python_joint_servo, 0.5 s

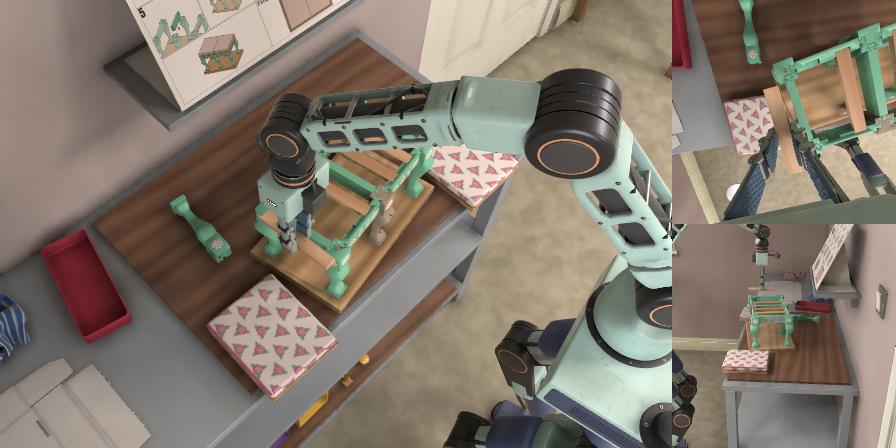R joints -24 34 -7 84 5 62 21, 557 184 1008, 1 0 -100, -9 -100 0, 22. Torso joints 369. Base. Camera 200 617 1966, 28 -44 -85, -82 -57 2
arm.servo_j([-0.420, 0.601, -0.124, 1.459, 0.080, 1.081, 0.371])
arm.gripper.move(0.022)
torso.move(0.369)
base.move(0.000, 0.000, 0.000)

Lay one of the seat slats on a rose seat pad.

arm.servo_j([-0.580, 0.715, -0.117, 1.384, 0.096, 1.047, 0.647])
arm.gripper.move(0.000)
